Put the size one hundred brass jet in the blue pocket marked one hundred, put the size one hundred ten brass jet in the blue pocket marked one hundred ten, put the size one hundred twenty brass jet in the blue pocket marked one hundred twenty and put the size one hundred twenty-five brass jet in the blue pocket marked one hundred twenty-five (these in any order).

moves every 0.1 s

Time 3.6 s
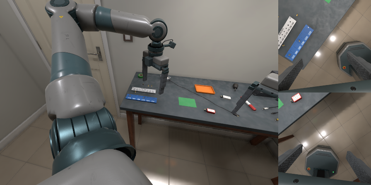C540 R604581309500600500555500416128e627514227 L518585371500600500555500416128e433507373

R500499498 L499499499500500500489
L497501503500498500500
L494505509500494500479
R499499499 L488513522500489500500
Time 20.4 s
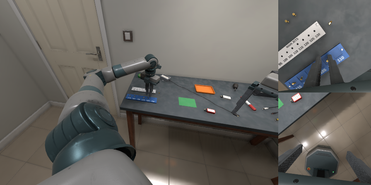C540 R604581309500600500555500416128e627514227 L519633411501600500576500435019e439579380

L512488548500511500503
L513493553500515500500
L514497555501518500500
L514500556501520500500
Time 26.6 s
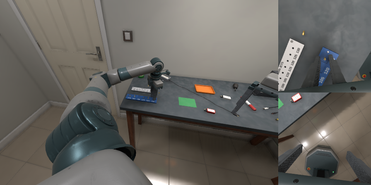C540 R604581309500600500555500416128e627514227 L526636404500600500539500408024e445583381

L493479543500496500500
L491484556500495500500
L490491564500494500500
L490496567501494500500
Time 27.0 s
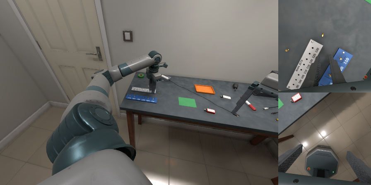C540 R604581309500600500555500416128e627514227 L524631420501600499543499410024e449581383

L489501567501494500500
L490505566501494500500
L491508557501494500500
L493509544502495501500
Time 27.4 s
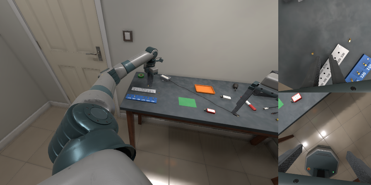C540 R604581309500600500555500416128e627514227 L521632440501600498549498413024e459580384

L495507528502496501500
L497504514
hold
hold
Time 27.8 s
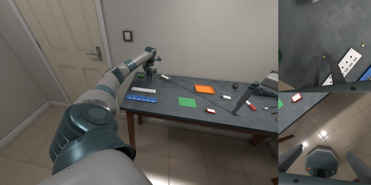C540 R604581309500600500555500416128e627514226 L520634448500600499552499414024e463579385

hold
hold
hold
L500506499500492500500
L500512499500486500500
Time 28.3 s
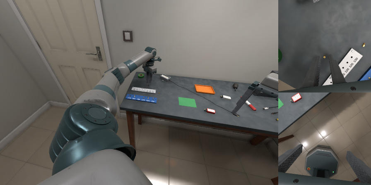C540 R604581309500600500555500416128e627514227 L520635448500600500553500415024e463579385

L500515499500486500500
L501513499
hold
hold
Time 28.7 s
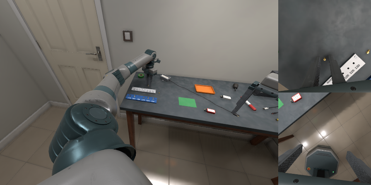C540 R604581309500600500555500416128e627514227 L520639448500600500563500422024e464582384

hold
L499499499501499499476
hold
hold
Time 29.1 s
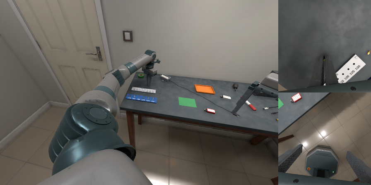C540 R604581309500600500555500416128e627514227 L520640448500600500563500423005e463582384

L500498498500500500500
L500497498
L500488498
L499479498
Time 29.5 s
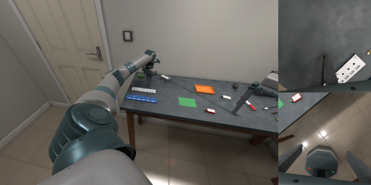C540 R604581309500600500555500416128e627514227 L520639448500600500563500423005e463582384

L499479498
hold
hold
hold
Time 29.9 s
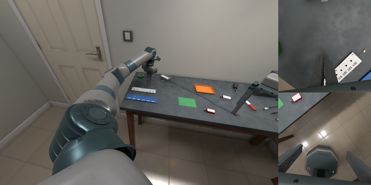C540 R604581309500600500555500416128e627514227 L520634448501600500563500423005e463580385

L500498499
hold
L499497497
L496495492
L491493484
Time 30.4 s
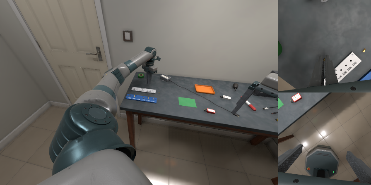C540 R604581309500600500555500416128e627514227 L520634447500600500563500423005e463580385

L483490469
L475488455
L470489443
L466492437e432479488
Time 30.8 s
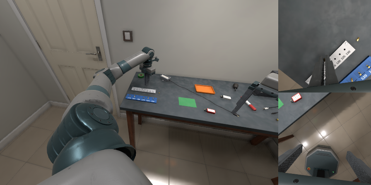C540 R604581309500600500555500416128e627514226 L514631437500600502563501423005e448579383

L465498433e432467487
L465503433
L470508440
L476512450
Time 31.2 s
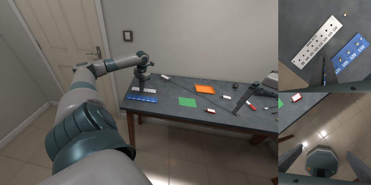C540 R604581309500600500555500416128e628514227 L504632418500600502563501423005e427566378

L485515466
L492516481
L496513491
L498509497
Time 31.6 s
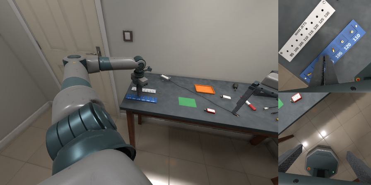C540 R604581309500600500555500416128e627514227 L500637410500600500563500423005e422558377

L499505498
hold
hold
hold
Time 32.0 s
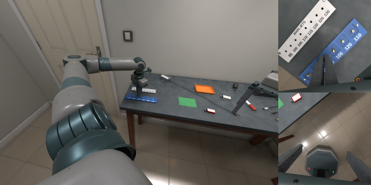C540 R604581309500600500555500416128e627514227 L500638410500600500563500423005e422558377

hold
L499499499
L499499499500500500519
hold
hold
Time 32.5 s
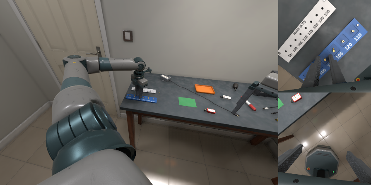C540 R604581309500600500555500416128e627514227 L500638410500600500563500423024e422558377

hold
L499497498
L499490498
L499481499
L495464502
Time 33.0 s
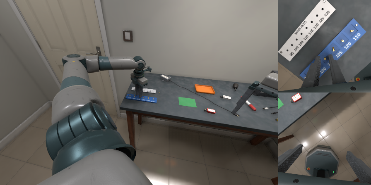C540 R604581309500600500555500416128e627514227 L500635410500600500563500423024e421557377

L489449505500500500540
L480440510500500500540
L474440512500500500540
L475449512500500500540
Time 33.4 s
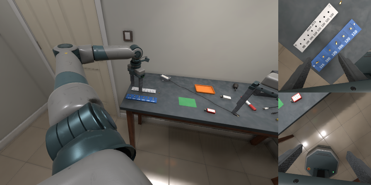C540 R604581309500600500555500416128e627514227 L494618413500600500563500423093e418545375

L480462509500500500540
L488476505500500500524
hold
hold
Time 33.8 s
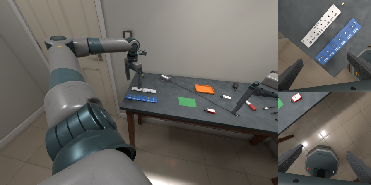C540 R604581309500600500555500416128e628514227 L490611415500600500563500423128e416536373

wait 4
L499499499
hold
L498499499
hold
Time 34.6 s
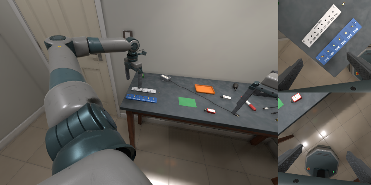C540 R604581309500600500555500416128e628514227 L490611415500600500563500423128e416536373

hold
hold
hold
hold
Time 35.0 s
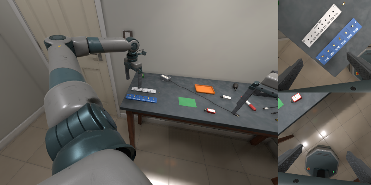C540 R604581309500600500555500416128e628514227 L490611415500600500563500423128e416536373

hold
hold
hold
hold
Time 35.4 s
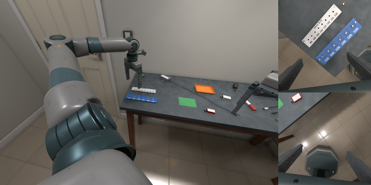C540 R604581309500600500555500416128e628514227 L490611415500600500563500423128e416536373

done
